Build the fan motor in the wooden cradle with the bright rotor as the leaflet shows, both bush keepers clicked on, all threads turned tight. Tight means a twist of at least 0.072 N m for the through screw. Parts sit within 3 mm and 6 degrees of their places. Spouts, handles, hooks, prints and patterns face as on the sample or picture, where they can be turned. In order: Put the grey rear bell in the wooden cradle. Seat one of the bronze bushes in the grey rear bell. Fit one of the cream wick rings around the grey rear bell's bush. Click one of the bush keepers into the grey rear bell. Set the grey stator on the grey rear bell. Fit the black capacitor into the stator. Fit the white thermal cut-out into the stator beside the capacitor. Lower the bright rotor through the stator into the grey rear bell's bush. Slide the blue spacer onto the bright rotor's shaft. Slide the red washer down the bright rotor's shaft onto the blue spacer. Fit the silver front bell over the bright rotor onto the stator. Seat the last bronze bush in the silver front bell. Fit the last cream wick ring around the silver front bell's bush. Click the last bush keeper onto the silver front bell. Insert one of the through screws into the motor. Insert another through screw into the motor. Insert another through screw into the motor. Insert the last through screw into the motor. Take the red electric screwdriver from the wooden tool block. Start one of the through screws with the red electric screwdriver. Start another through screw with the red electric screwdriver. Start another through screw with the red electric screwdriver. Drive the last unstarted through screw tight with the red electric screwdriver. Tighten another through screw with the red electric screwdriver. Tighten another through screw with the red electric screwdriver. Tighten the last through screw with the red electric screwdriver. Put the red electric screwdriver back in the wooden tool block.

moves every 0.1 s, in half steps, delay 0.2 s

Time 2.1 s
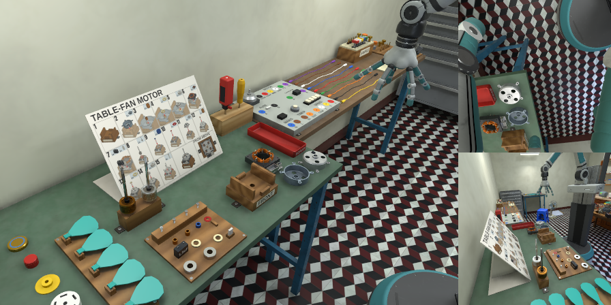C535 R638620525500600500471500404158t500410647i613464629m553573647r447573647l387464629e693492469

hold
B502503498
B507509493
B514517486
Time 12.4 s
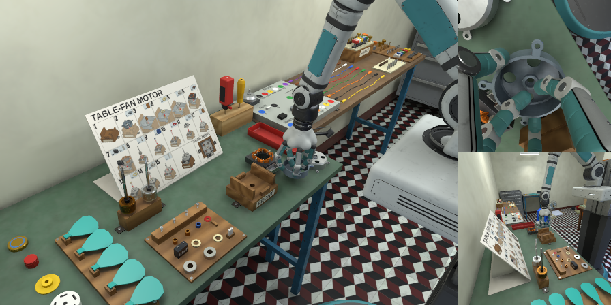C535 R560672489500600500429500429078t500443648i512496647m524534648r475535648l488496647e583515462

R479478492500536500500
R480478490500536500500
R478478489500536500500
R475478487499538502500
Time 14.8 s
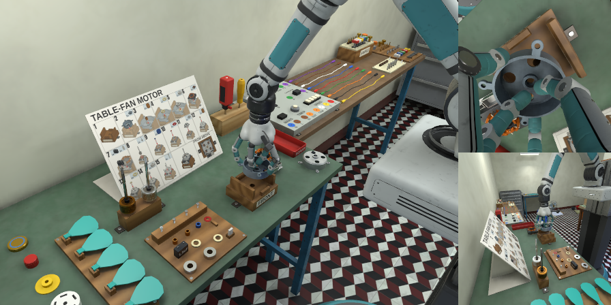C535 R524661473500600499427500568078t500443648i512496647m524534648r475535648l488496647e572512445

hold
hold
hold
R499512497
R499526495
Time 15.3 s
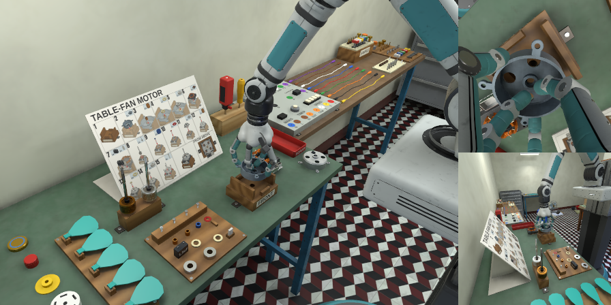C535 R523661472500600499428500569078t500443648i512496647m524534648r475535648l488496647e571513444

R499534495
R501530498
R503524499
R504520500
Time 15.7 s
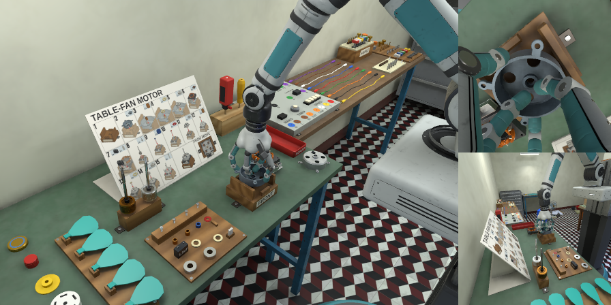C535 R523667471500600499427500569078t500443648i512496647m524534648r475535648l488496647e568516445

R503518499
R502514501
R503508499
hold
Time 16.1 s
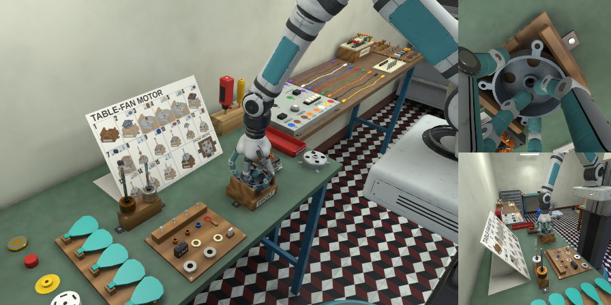C535 R523672471500600499427500569078t500443648i512496647m524534648r475535648l488496647e566520447

hold
hold
Rt500488499m504505500r497504500
Rt500484499r496506500
Rm504506500
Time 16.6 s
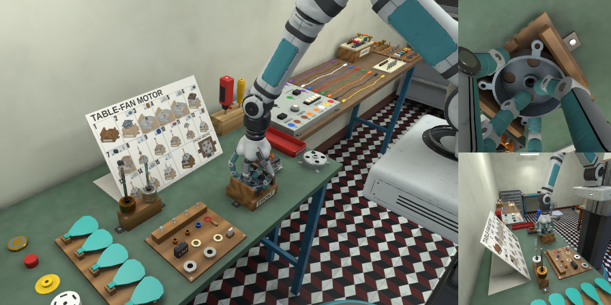C535 R523673471500600499427500569078t500443648i512496647m524534648r475535648l488496647e565521447

Rm503505499
Rt500502500m502502499r499501499
Rt500506500m501500499
Rt500506500
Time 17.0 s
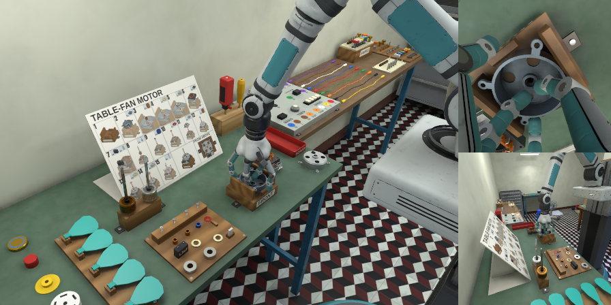C535 R523673471500600499427500569097t500428647i512496647m528540648r472540648l488496647e565521447

Rt500504500r500500499
hold
hold
R499472497t500505500i553483507m498496500r502496500l447483507
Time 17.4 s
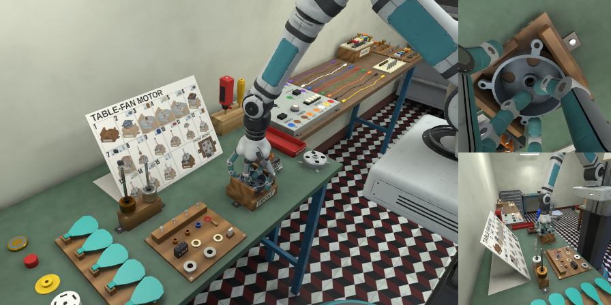C535 R523673471500600499427500569093t500434647i512496647m529540647r472540647l488496647e565521447

R493448491501496498500t500509500i601467482m495494500r505493500l399467482
R479448476501480498500t500511500m494491500r506491500
R465466458500460500500t500512500m493490500r507490500
R452480448499446502500t500511500m493490500r507490500
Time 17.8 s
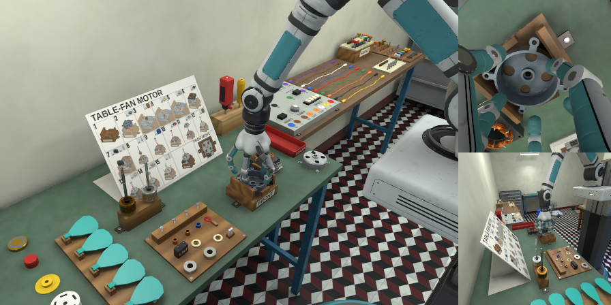C535 R521666470500600500426500567083t500440647i548481655m526536647r474535647l443479654e567517445

R447484445500438500500t500512500m493490500r507490500
R443488440500434500500t500511500m493490500r507490500
R442490437500432500500t500512500m493490500r507490500
R441496435499432502500t500511500m496494499r504495499
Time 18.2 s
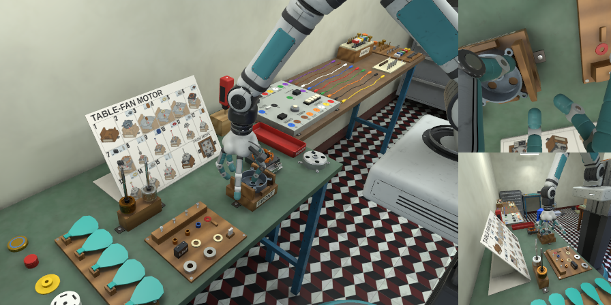C535 R511662459501600500405501531055t500454647i612464630m518525647r482524647l388464630e565515438

R443502436497434501500t500512500m496494499r504495499
R442512437498434499500t500511500m497496499
R441518439499434502500t500512500
R444524438499434502500t500511500
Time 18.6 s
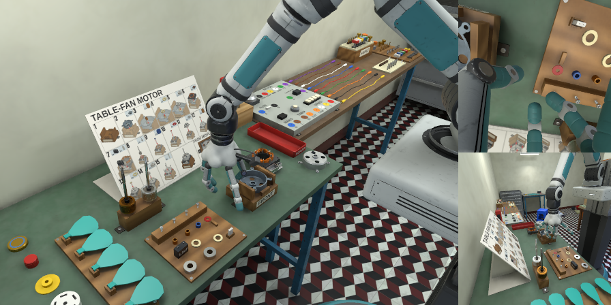C535 R497662445501600500402501481033t500468647i612463629m513517647r488517647l388463629e559518430

R445528439499434502500t500503498i499500501m497497498r503496498l501500501
R445530439499434502500t500501499i501500500m499500500r500499500l499500500
R448528443499438502500t500503500m500501500
R459522455499450502500t500507498i499501502m498497498r502498498l501501502
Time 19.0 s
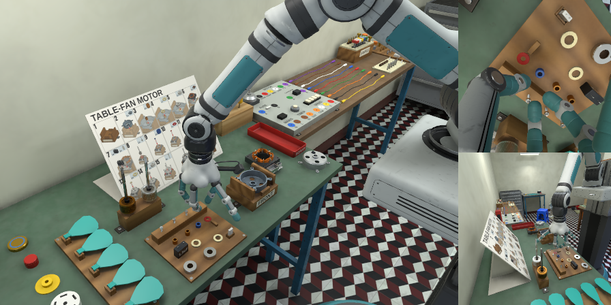C535 R484668432501600500423501437021t500478646i612463629m510514646r490514646l388463629e552527423

R472516469499464502500t500512494i494502505m495492495r505493495l506502505
R487506483500482500500t500500501i499500500m501501501r499501501l501500500
Rt500500501i501499499m500500501r500500501l499499499
R502498501501500503500t500503499i502499498m498498499r502498499l498499498
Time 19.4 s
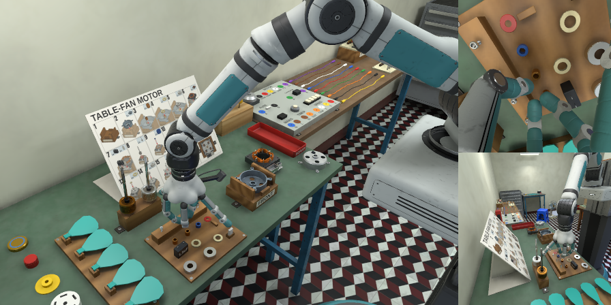C535 R476673423501600500448500414010t500487643i609465633m507510643r492511643l391465633e546535418

Rt500499501i505498495m501502501r499501501l495498495
Rt500497502i503499497m502503502r498503502l497499497
Rt500493503m504506502r496506502l499500499
Rr497504501l508503507
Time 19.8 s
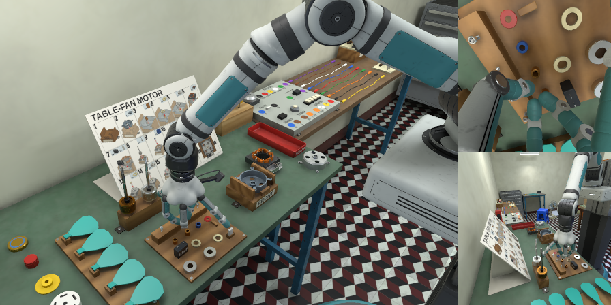C535 R476673422500600500449500414012t500486644i611464631m508511645r492511645l389464631e546536417

Rl508503507
Rl508503507
Rl509503506
Rl508502505
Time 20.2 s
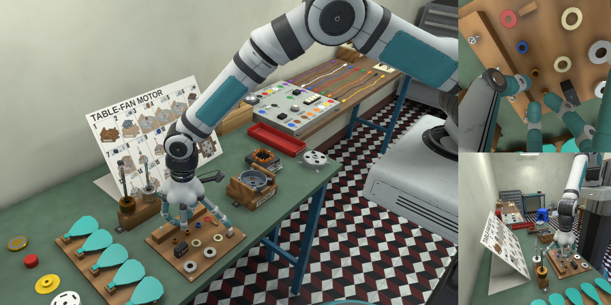C535 R476673422500600500449500414023t500480647i612463629m511516646r488516646l394466636e546536417

Rl505501503
Rl506502503
Rl506502503
hold
Rl505502502
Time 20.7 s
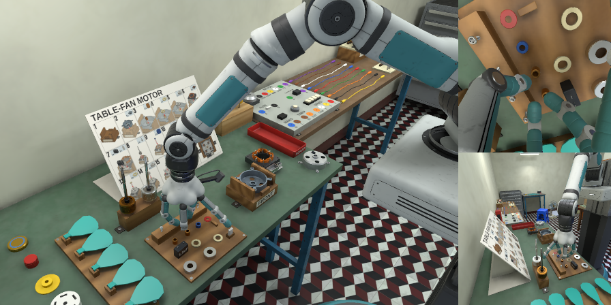C535 R476673422500600500449500414024t500480647i612463629m512516646r488516646l403468641e546536417

Rl504501502
hold
R504500500
R509514501
R512532503
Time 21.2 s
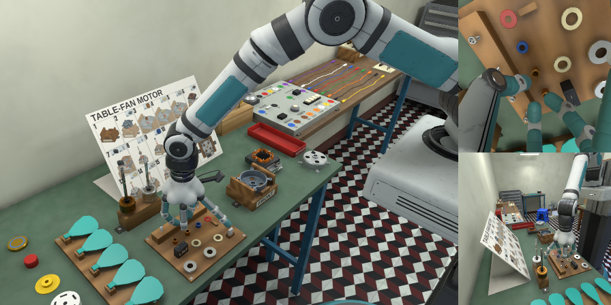C535 R476673422500600500449500414024t500480647i612463629m512516646r488516646l410471645e546536417

R510540503
R503536502
R504528500
R503518499
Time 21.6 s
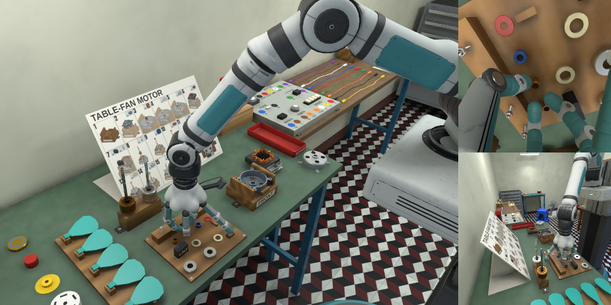C535 R477680423500600500449500414024t500480647i612463629m512516646r488516646l411471645e545539418

R503508499
hold
hold
hold
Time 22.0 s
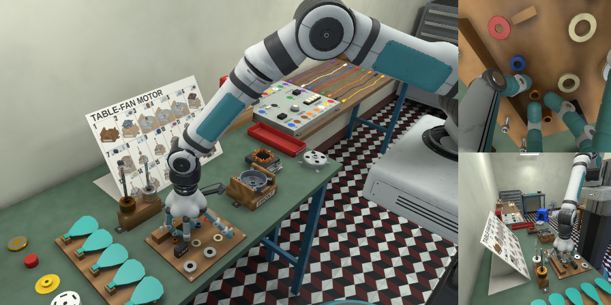C535 R477684423500600500449500414024t500480647i612463629m512516646r488516646l411471645e543543418

hold
Rt500502500m500499500r501499500l476493484
Rt500505500m498497500r503497500
Rl480494486
Rt500505500m497497500r503496500
Rt500505500m497496500r503496500
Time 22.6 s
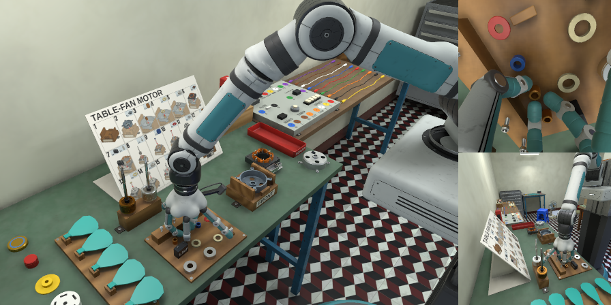C535 R477684423500600500449500414020t500483647i612463629m511515646r489515646l391465633e543543418

Rt500505500r502496500
Rt500505500m497496500r503496500
Rt500502499m499499499r501498499
Rt500506496i498501502m497496497r503496497l502500501
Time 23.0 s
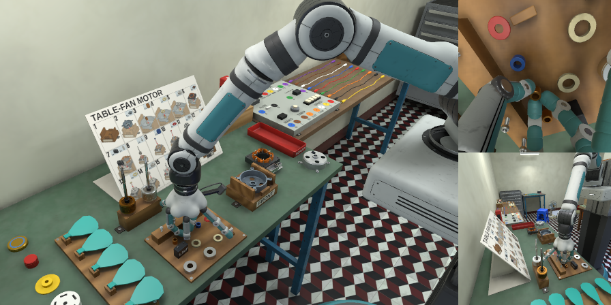C535 R477684423500600500449500414011t500488647i612463629m508512647r492511647l387464629e543543418

Rt500510493i494502505m495493494r505493494l505501504
Rt500511493m494492494r506492494l506502505
Ri494502505l506502505
Ri494502505l506502505
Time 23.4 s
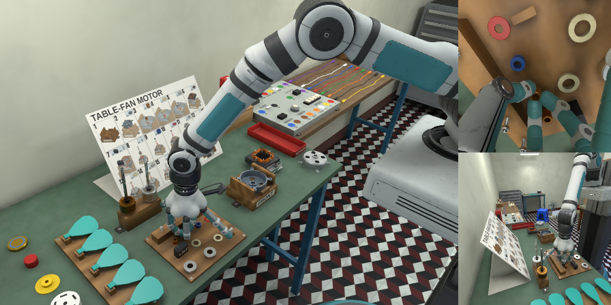C535 R477684423500600500449500414009t500489646i609464632m508511646r492511646l390464632e543543418

Ri494502505l506502505
Rt500509495i494502504l506502504
R502494501i494502504l506502504
R507474504i494502504l506502504
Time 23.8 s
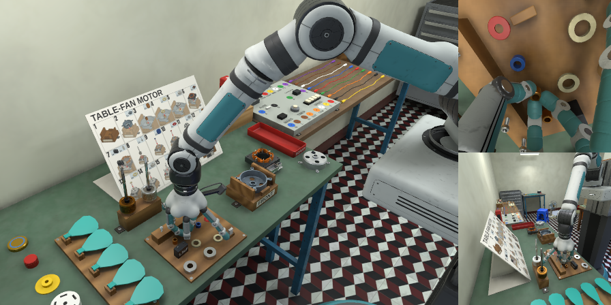C535 R477684423500600500449500414009t500489646i603467638m508511646r492511646l397467637e543543418

R511454509500502500500i493502504l507502504
R523450521500510500500
R533458531500522500500
R540466538498530499500i496501502r506493495l504501502
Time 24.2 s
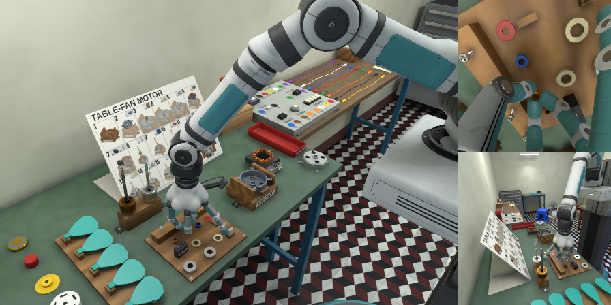C535 R478677424500600500447500415009t500489646i595469642m508511646r492510646l404469642e545539418

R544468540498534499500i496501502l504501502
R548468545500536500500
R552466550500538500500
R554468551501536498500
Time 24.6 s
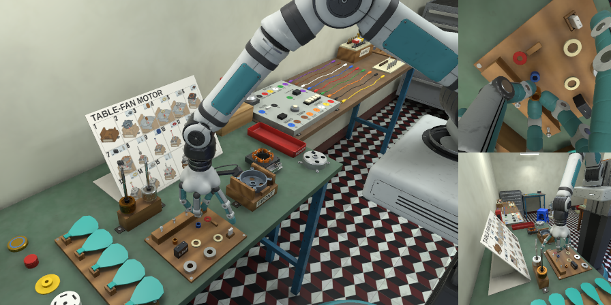C535 R487671432500600500430500429009t500489646i591470644m508511646r493511646l409470644e550530422

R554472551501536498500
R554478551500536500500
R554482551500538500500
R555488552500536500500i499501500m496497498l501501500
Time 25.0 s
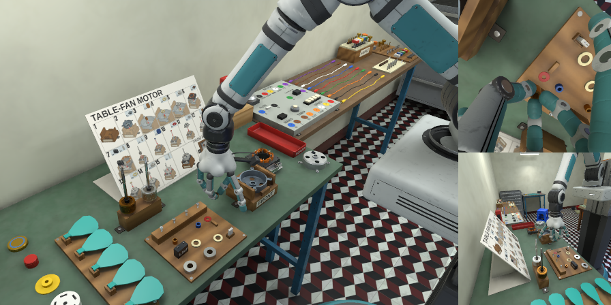C535 R498664444500600500413500451002t500494644i590470645m507508644r494508644l410470645e557521428

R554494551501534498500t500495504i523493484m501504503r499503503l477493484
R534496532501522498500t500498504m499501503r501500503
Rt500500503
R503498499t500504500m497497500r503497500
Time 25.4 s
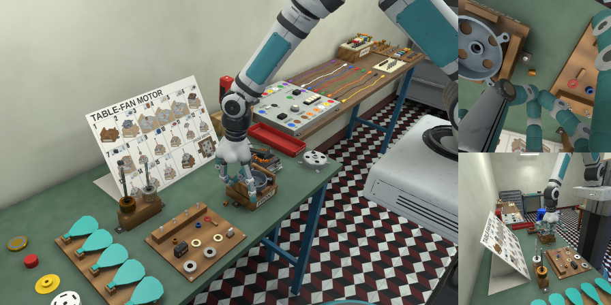C535 R509663454500600500403500475003t500493645i599468640m507508645r493508646l401468640e563516434

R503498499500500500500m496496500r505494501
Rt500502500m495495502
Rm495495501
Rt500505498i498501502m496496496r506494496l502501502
